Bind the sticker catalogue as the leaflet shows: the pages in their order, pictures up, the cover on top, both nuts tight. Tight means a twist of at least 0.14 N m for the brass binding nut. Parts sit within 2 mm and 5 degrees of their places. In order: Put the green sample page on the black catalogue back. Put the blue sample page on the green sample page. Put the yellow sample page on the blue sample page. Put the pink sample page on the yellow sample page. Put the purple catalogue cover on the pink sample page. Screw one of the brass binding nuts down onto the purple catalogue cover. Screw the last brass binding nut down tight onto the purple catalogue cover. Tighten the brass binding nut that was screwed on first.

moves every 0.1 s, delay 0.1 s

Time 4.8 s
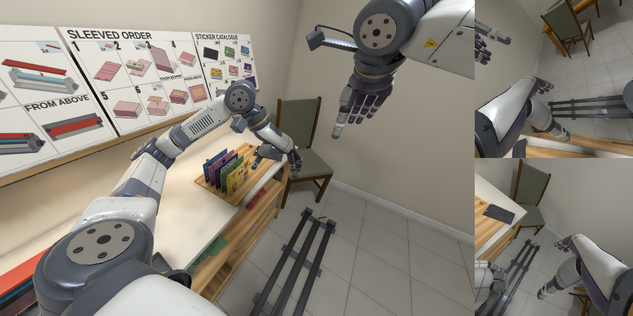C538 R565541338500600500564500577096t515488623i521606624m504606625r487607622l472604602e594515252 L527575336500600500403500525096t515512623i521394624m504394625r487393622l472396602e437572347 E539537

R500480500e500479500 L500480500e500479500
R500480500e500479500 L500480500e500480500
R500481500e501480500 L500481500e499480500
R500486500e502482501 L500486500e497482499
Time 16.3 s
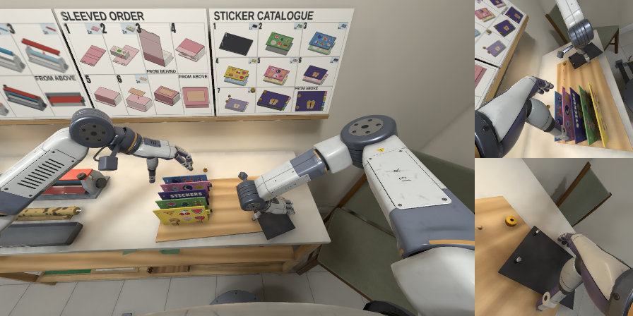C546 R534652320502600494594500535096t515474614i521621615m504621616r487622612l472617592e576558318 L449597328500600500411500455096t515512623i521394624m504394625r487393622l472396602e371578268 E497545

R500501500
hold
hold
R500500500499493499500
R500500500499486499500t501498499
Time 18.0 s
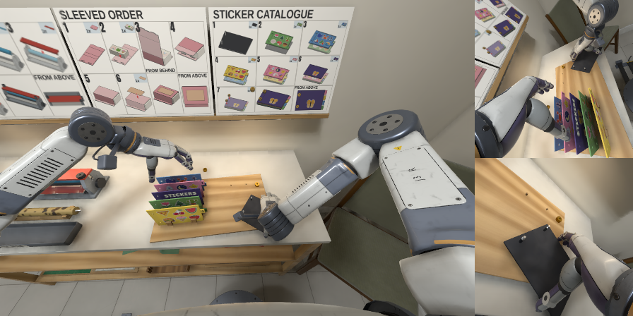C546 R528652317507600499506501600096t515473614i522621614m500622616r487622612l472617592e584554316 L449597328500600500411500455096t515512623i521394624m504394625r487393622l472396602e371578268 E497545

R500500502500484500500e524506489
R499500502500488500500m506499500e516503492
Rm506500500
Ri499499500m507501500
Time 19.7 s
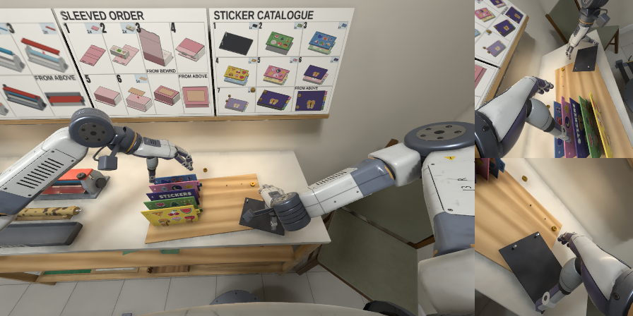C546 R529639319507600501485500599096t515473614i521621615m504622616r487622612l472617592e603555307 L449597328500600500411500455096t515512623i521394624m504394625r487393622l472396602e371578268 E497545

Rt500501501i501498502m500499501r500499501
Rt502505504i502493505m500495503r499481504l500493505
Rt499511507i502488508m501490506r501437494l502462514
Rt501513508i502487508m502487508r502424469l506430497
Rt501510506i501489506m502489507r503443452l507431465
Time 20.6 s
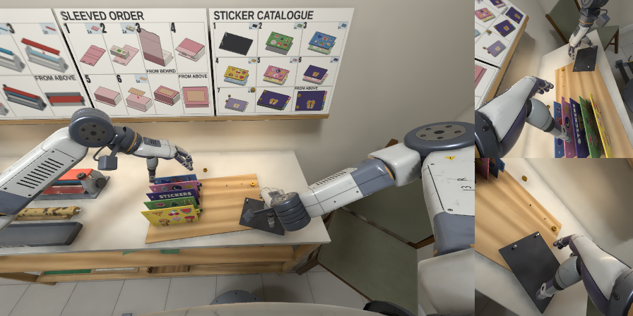C546 R529639319507600501485500599096t517487623i524605624m506606626r490540571l479538564e603555307 L449597328500600500411500455096t515512623i521394624m504394625r487393622l472396602e371578268 E497545

R510499498500506501500t499511501i500491501m500488500
R521498495500512502500t500508501
R533497491501520503500t500506500i500495500m500495500
R541497488501525503500t500503500
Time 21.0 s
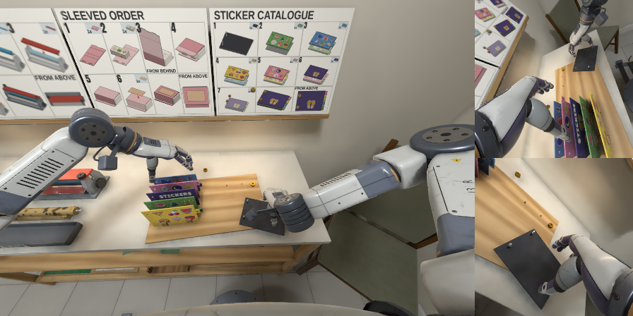C546 R533639318506600500493500600084t515497624i524597625m506596625r490540566l478539560e607555304 L449597328500600500411500455096t515512623i521394624m504394625r487393622l472396602e371577268 E497545

R542499488500525503500t500510501i500495501m500497500r500500499l501500498
R537502490500522503500t500501500i500499500m500499500r500500501l501500500
R524507493500515502500t500499500r500500501
R512511497500507501500i500502500r500500501l500500501
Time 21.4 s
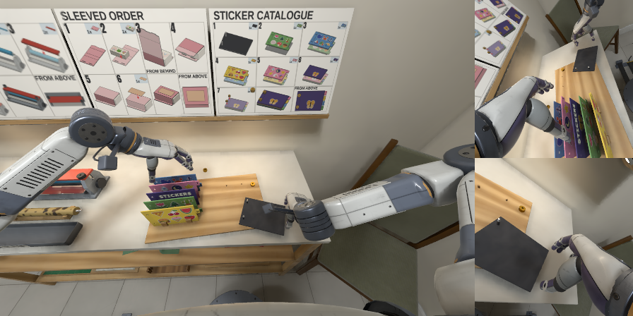C546 R549639313501600500527500596074t515504625i524592626m506594625r490540565l479539559e618558294 L449597329500600500411500455096t515512623i521394624m504394625r487393622l472396602e370578268 E497545

R504509500500502500500
Rt500499500
hold
hold
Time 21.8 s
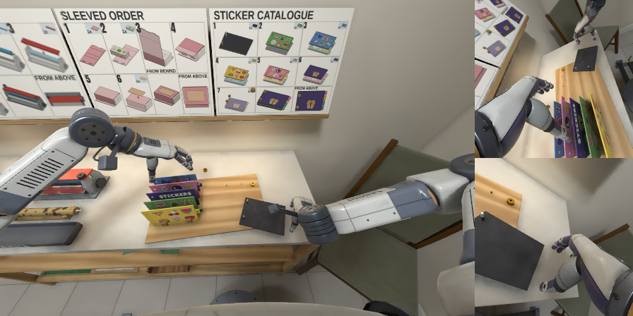C546 R552642312500600500533500594079t515500625i524594626m506594625r490540566l479539560e620560291 L449597328500600500411500455096t515512623i521394624m504394625r487393622l472396602e371577268 E497545

R499505500
R499510500
R499514500
R500515501
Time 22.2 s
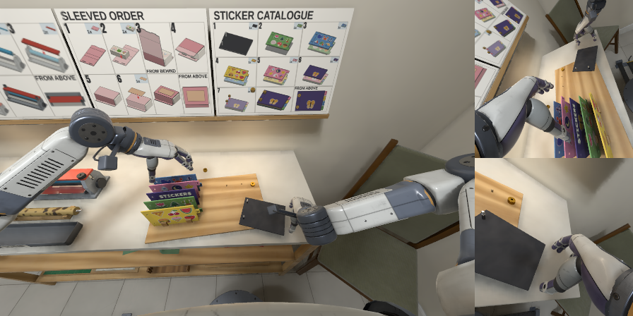C546 R552644312500600500533500594080t515499624i524594626m506594625r490540566l479539560e619561292 L449597328500600500411500455096t515512623i521394624m504394625r487393622l472396602e371578268 E497545

R500511501
R500507500
hold
hold
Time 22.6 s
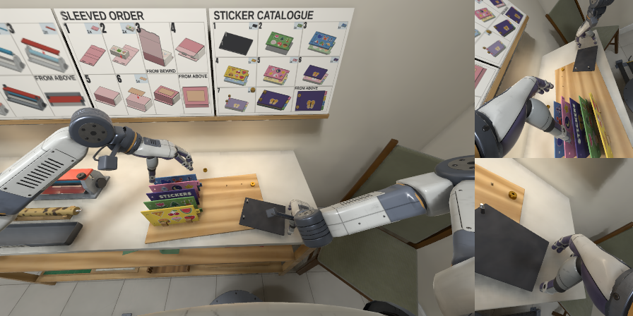C546 R552648312500600500533500594080t515499624i524594626m506594625r490540566l479539560e618564293 L449597328500600500411500455096t515512623i521394624m504394625r487393622l472396602e371578268 E497545

hold
R495500501e493499507
R489500502
R483500504
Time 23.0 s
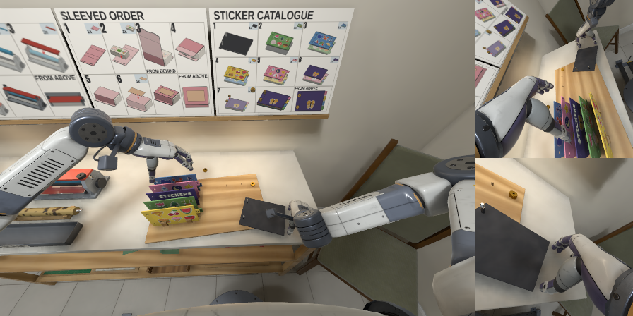C546 R551649312500600500533500594080t515499624i524594626m506594625r490540566l479539560e617564294 L449597329500600500411500455096t515512623i521394624m504394625r487393622l472396602e370578268 E497545

R480500505
R481501505
R484500504
R488500503i500500499
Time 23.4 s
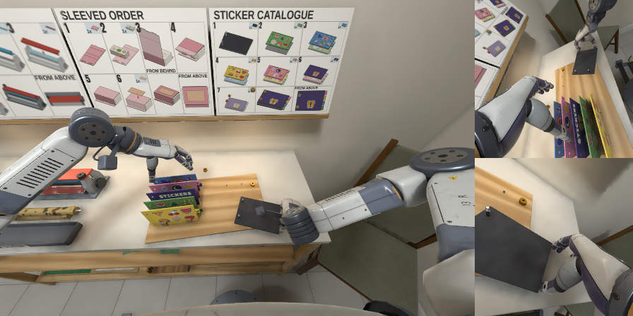C546 R544649314500600500533500594080t515499624i524594626m506594625r490540566l479539560e610565300 L449597328500600500411500455096t515512623i521394624m504394625r487393622l472396602e371577268 E497545

R491500502
hold
hold
hold
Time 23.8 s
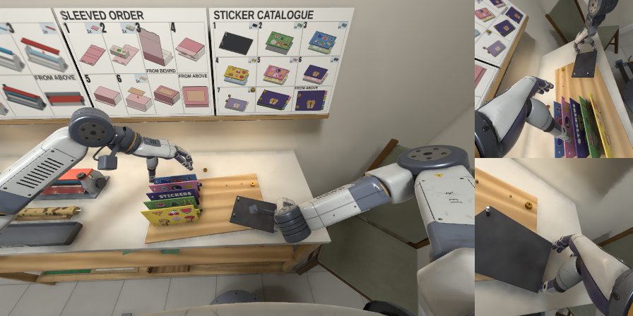C546 R540648315500600500533500594080t515499624i524594625m506594625r490540566l479539560e606566303 L449597328500600500411500455096t515512623i521394624m504394625r487393622l472396602e371577268 E497545

R500483500t500511500i500486501m500488500
R500465500
R500456500t500511500i500487500m500488500
R500460500500501501500t500510500i500489500m500488500
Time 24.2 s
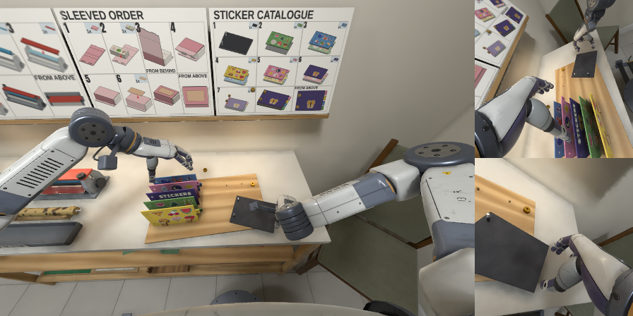C546 R540641315500600500533500594063t515507625i524584626m506585625r490540566l479539560e608563302 L449597328500600500411500455096t515512623i521394624m504394625r487393622l472396602e371577268 E497545

R497475502498508507500t500510500i500488500m500488500
R494491505496516514500t500510500i500488500m500488500
R489498505493524523500t500510500i500487500m500488500
R485497504490530530500t500510500i500494500m500489500e516507484
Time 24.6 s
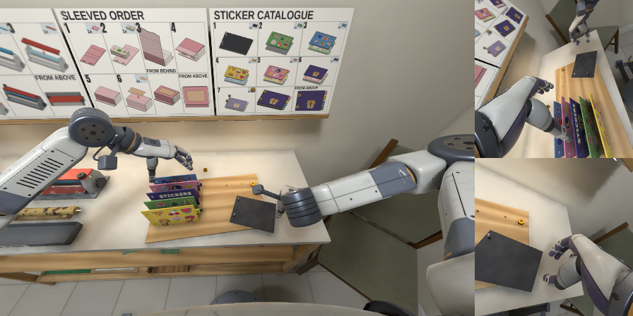C546 R538630316489599498543506590037t515518625i524570626m506572625r490540566l479539560e612558300 L449597329500600500411500455096t515512623i521394624m504394625r487393622l472396602e371577268 E497545

R481492500487536534500t500511500i500494500m500494500
R478488496485538537500t501505499i500495499m500497499
R478485496483539537500t502517495i499489497m500491496r500500498l500500498
R480483498480540536500t500503499i500498499m500498499r500500499l501500500
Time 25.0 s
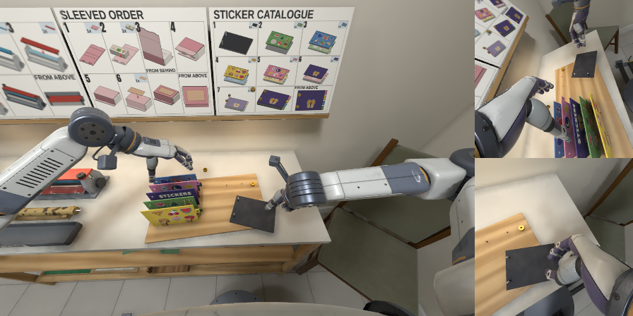C546 R529626316444583499568547556017t515530625i524561626m506562625r490540566l479539560e619561293 L449596328500600500411500455096t515512623i521394624m504394625r487393622l472396602e371577268 E497545

R482482501478541534500t501511497i499496498m500495498r500500498l500500498e514504482
R484482503476540532500t499495502i500505501m500504502r500500501l500500501
R485481503473540531500t500501500i499500500m500499500r500501500l500500499
R487481503471538530500t500507498i499497500m500497499r500501498l500501498
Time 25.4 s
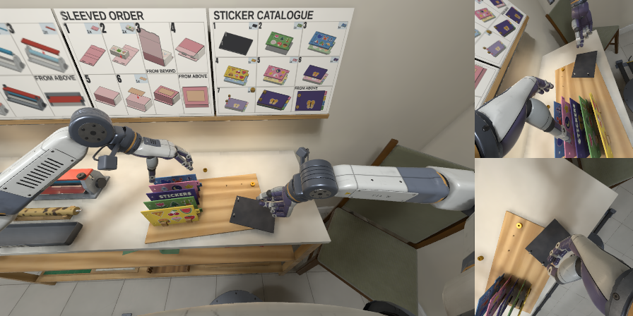C546 R519618317416549523550587497003t516539622i523556624m506557623r490540565l479539558e624565285 L449597329500600500411500455096t515512623i521394624m504394625r487393622l472396602e371578268 E497545

R488482503468537529500t499497501i501502501m500502501r500500501l500500501
R488483503466536528500
R488483503464534528500r500500502l500500502
R488484503462532527500l501500501e504504492
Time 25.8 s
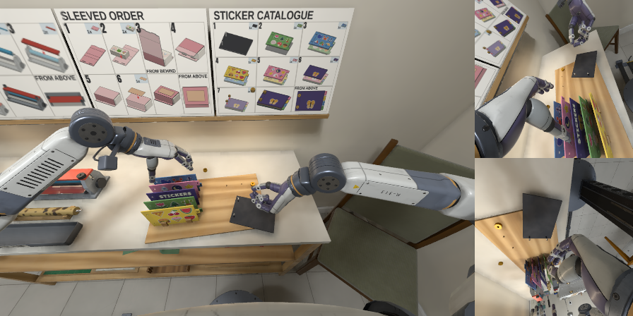C546 R514609320421531552494582443007t515537623i523559625m506559625r490540565l478539559e627568280 L449597328500600500411500455096t515512623i521394624m504394625r487393622l472396602e370578268 E497545

R488486503460531526500
R489487503458529525500
R489488502457527525500
R488489503456525525500
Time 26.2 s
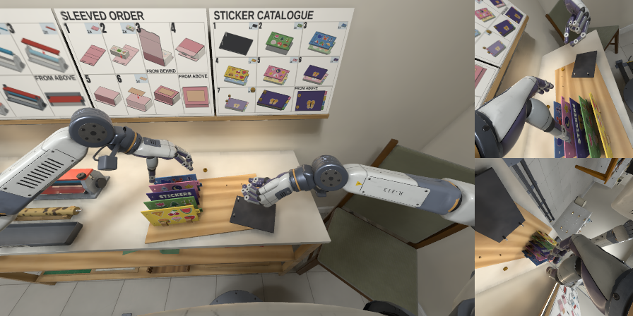C546 R510603322436539566440528425012t515533624i524560625m506560625r490541566l479539560e629570277 L449597328500600500411500455096t515512623i521394624m504394625r487393622l472396602e371578268 E497545

R488492503454523525500
R488493503453522524500
R488495504453520523500
R488498504453518524500
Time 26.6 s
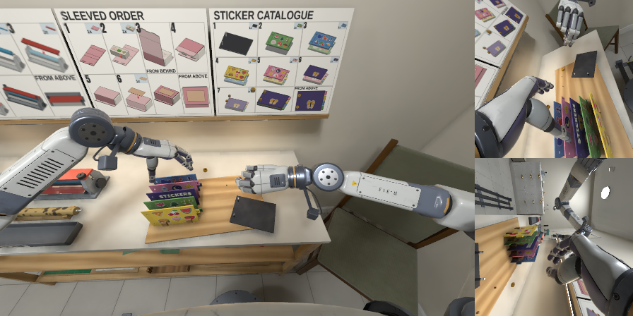C546 R505600323440559555420459457012t515533624i524560625m506560625r490541566l479539560e628574277 L449597328500600500411500455096t515512623i521394624m504394625r487393622l472396602e371578268 E497545

R488501505452518524500
R488504505451517523500
R488508505451516523500
R488512505450516523500
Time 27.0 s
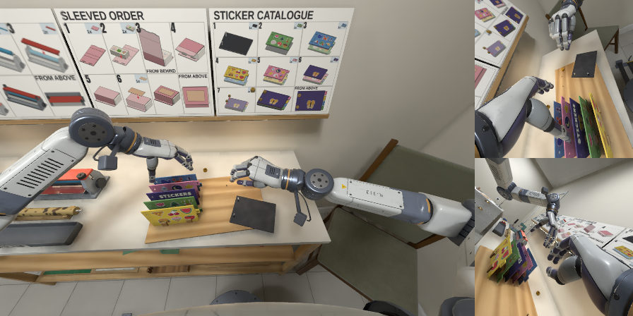C546 R500600324429565526438424520012t515533624i524560625m506560625r490541566l479539560e625581277 L449597328500600500411500455096t515512623i521394624m504394625r487393622l472396602e371578268 E497545

R488517504450516522500
R488521503451515521500
R487525500453514520500e484530493
R487526498456513517500e484527493
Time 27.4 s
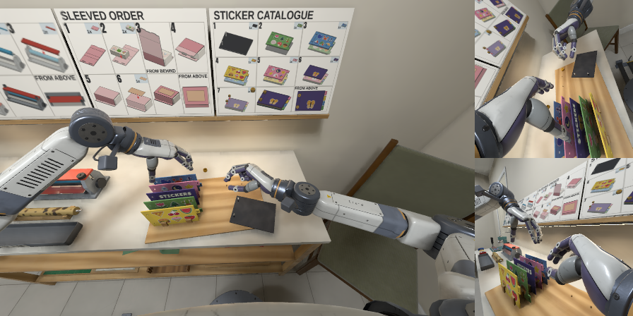C546 R494607325412548501472448581012t515533624i524560625m506560625r490541566l479539560e619595274 L449597328500600500411500455096t515512623i521394624m504394625r487393622l472396602e371577268 E497545

R489523497464511513500e486523492
R489520497474508509500e487520494
R478521497487505505500e477524500
R464524498496502502500
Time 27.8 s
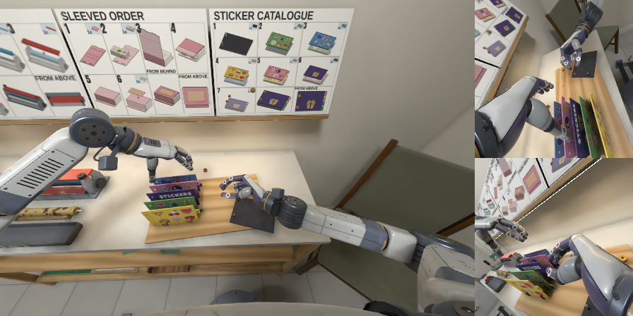C546 R489616323404527496494494600012t515533624i524560625m506560625r490541566l479539560e613605271 L449597328500600500411500455096t515512623i521394624m504394625r487393622l472396602e371578268 E497545

R456524498
R458521498
R473512498
hold
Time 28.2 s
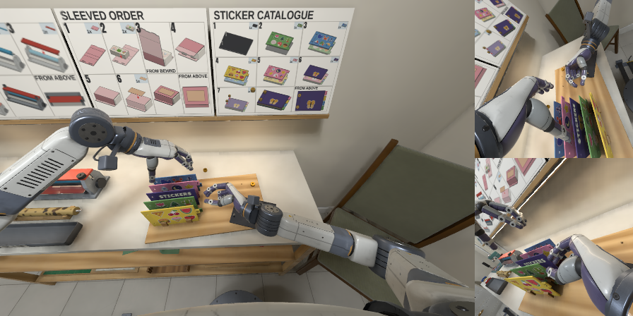C546 R473625323403525496495497600012t515533624i524560625m506560625r490541566l479539560e598617272 L449597328500600500411500455096t515512623i521394624m504394625r487393622l472396602e371577268 E497545

hold
hold
hold
R492502500
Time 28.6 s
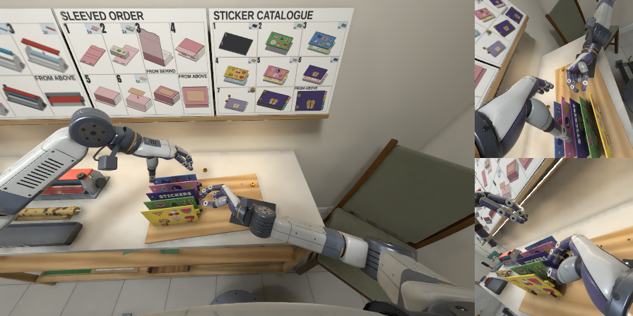C546 R470626322403526496495497600012t515533624i524560625m506560625r490541566l479539560e595619272 L449597329500600500411500455096t515512623i521394624m504394625r487393622l472396602e370578268 E497545

R485504500
R481505500
R481505500e483505506
R485504499e487503505
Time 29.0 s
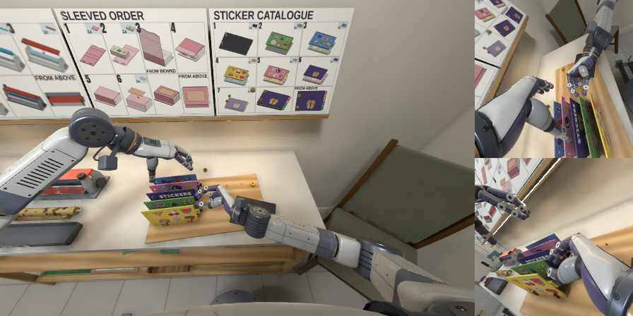C546 R465628323403526496495497600012t515533624i524560625m506560625r490541566l479539560e591621273 L449597328500600500411500455096t515512623i521394624m504394625r487393622l472396602e371578268 E497545

R490502499e490503503
R495501500e495502500
R498500500e498501500
hold
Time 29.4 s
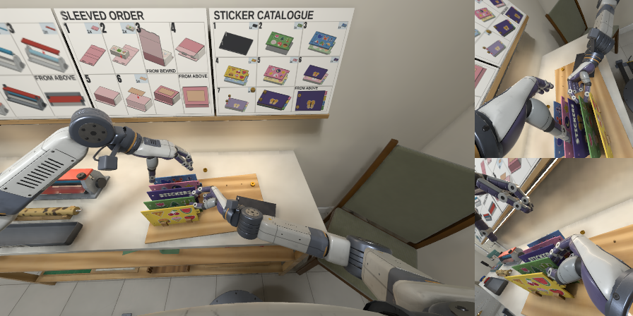C546 R461629322403526496495497600012t515533624i524560625m506560625r490541566l479539560e586623274 L449597328500600500411500455096t515512623i521394624m504394625r487393622l472396602e371578268 E497545

hold
Rt500504500i500496500m500495500
hold
Ri500495500m500495500
Rt500504500i500495500m500495500
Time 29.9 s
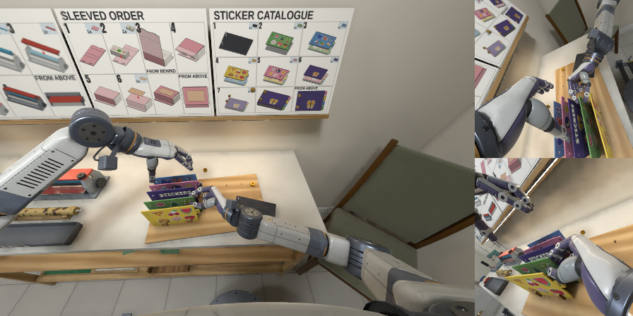C546 R460629322403526496495497600006t515536624i524558625m506557625r490541566l479539560e586623274 L449597328500600500411500455096t515512623i521394624m504394625r487393622l472396602e371578268 E497545

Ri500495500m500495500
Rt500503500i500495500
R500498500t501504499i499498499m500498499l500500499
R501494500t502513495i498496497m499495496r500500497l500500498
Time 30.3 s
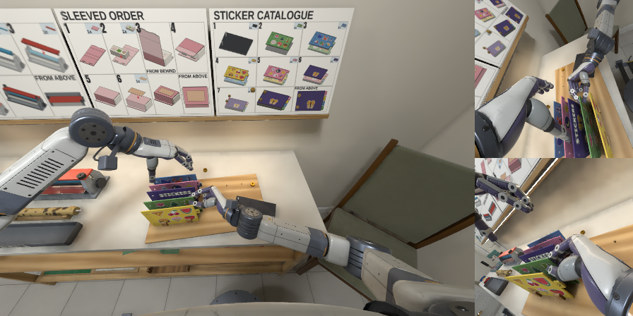C546 R461629322403526496495497600001t515537625i524553626m506553626r490541566l479539560e586623274 L449597328500600500411500455096t515512623i521394624m504394625r487393622l472396602e371578268 E497545

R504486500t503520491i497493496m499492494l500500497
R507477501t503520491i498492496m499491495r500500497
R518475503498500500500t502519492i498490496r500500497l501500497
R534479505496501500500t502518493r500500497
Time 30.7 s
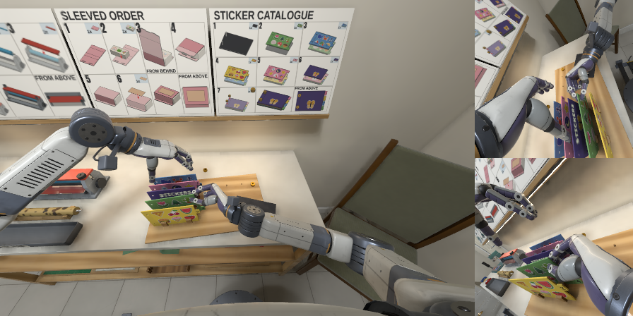C546 R462625322403526496495497600000t515540623i523553625m506553625r490540564l479539558e588620277 L449597328500600500411500455096t515512623i521394624m504394625r487393622l472396602e371578268 E497545

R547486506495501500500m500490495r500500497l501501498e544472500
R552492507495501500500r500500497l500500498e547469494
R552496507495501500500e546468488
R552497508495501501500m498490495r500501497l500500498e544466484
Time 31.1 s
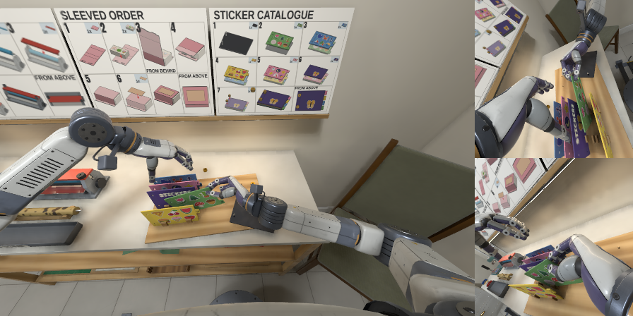C546 R479617325403526496497504600000t515540623i524553625m507553625r490540560l479540554e605609277 L449597328500600500411500455096t515512623i521394624m504394625r487393622l472396602e370577268 E497545

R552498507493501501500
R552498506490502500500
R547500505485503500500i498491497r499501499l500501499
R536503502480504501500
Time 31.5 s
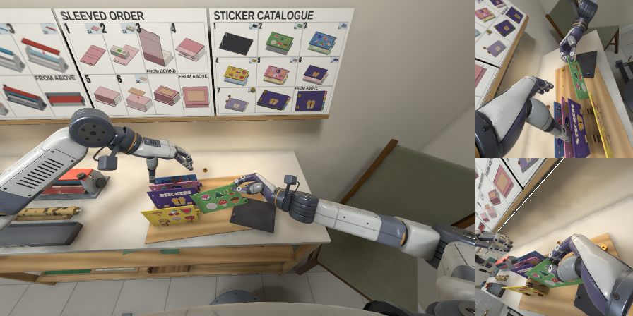C546 R502616327403525496500514599000t515540624i524553625m506553625r490541557l479540553e622594270 L449597328500600500411500455096t515512623i521394624m504394625r487393622l472396602e371578268 E497545

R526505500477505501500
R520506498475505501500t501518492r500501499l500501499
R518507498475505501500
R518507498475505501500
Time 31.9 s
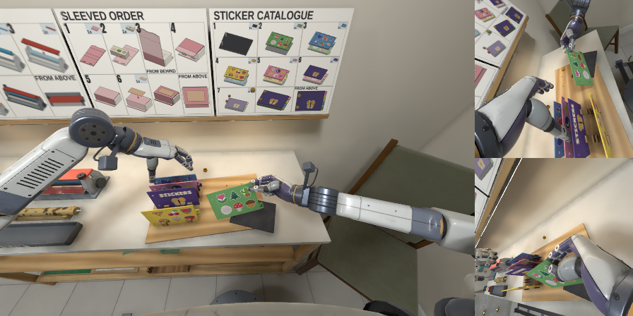C546 R514617328402522495506545589000t515540624i524553625m506553625r490542557l478541552e630578269 L449597328500600500411500455096t515512623i521394624m504394625r487393622l472396602e371578268 E497545

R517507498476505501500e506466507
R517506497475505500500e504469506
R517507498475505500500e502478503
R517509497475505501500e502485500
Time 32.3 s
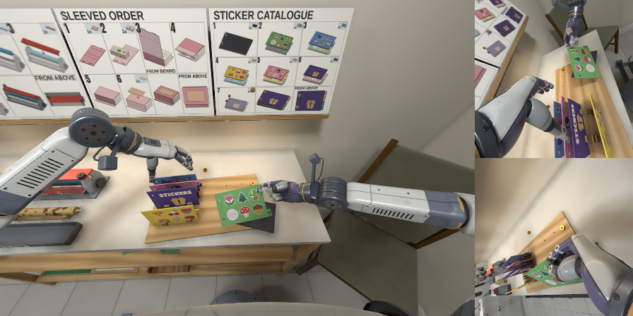C546 R522620327402518496511573567000t515540623i524552625m506553625r490542556l478542551e632565271 L449597328500600500411500455096t515512623i521394624m504394625r487393622l472396602e371577268 E497545

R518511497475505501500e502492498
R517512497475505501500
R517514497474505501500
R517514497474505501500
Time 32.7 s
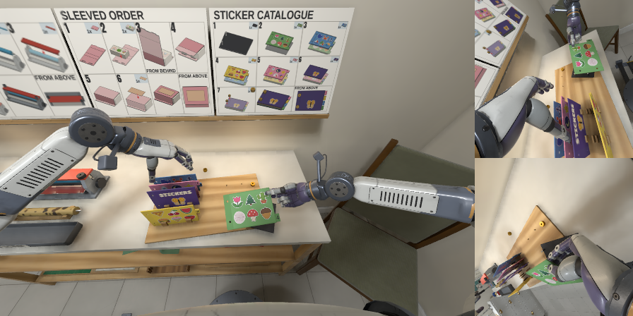C546 R529624326401516498514592536000t515540623i524552625m506553625r490542556l478542551e633561271 L449597328500600500411500455096t515512623i521394624m504394625r487393622l472396602e371577268 E497545

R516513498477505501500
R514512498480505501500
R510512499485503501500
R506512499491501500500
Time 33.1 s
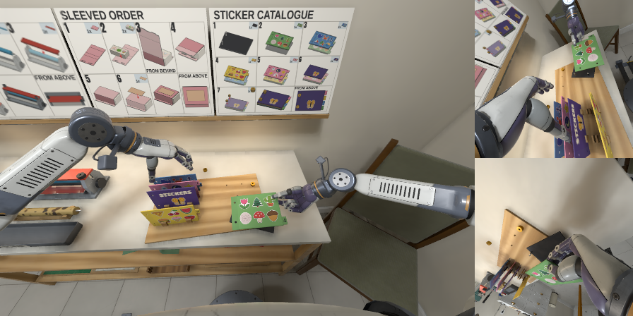C546 R536630325401514500514599502000t515540623i524552625m506553625r490542556l478542551e633563270 L449597328500600500411500455096t515512623i521394624m504394625r487393622l472396602e371577268 E497545

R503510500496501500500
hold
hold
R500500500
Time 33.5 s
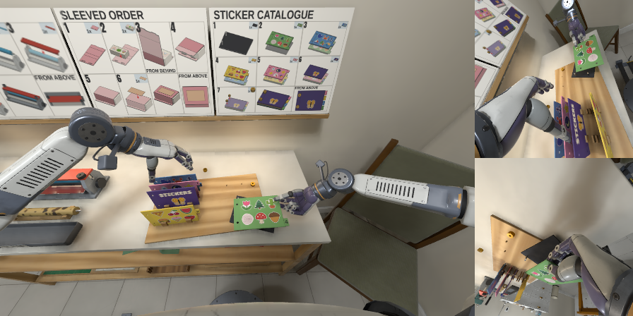C546 R538633324401513501513599493000t515540623i524552625m506553625r490542556l478542551e633564271 L449597328500600500411500455096t515512623i521394624m504394625r487393622l472396602e371577268 E497545

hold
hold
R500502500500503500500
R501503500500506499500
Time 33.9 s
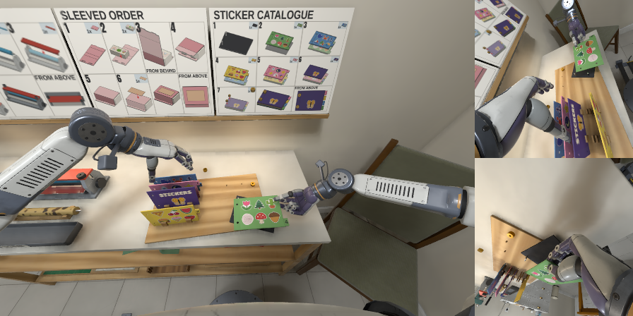C546 R538633324401514501513599493000t515540623i524552625m506553625r490542556l478542551e633564271 L449597328500600500411500455096t515512623i521394624m504394625r487393622l472396602e371577268 E497545

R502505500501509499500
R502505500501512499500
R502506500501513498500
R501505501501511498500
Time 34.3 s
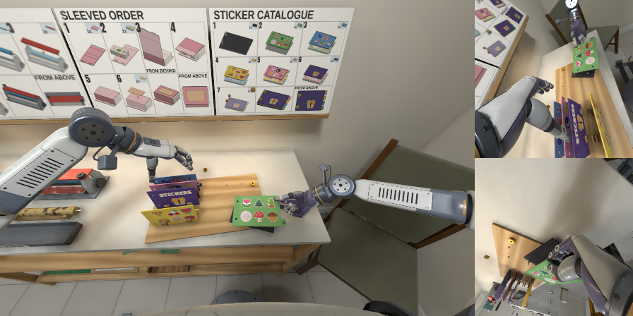C546 R539636325402515513514599493000t515540623i524552625m506553625r490542556l478542551e634564269 L449597328500600500411500455096t515512623i521394624m504394625r487393622l472396602e371577268 E497545

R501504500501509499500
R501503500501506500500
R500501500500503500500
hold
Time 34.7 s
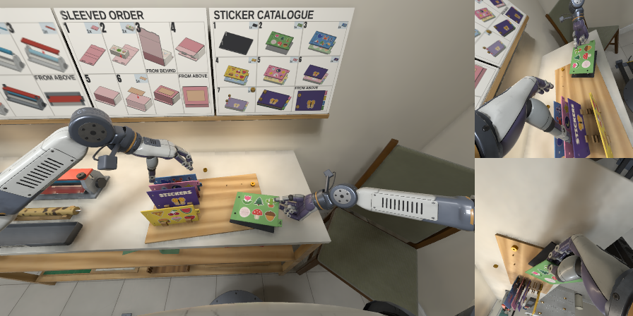C546 R539637326405516527515599492000t515540623i524552625m506553625r490542556l478542551e634563268 L449597328500600500411500455096t515512623i521394624m504394625r487393622l472396602e371577268 E497545

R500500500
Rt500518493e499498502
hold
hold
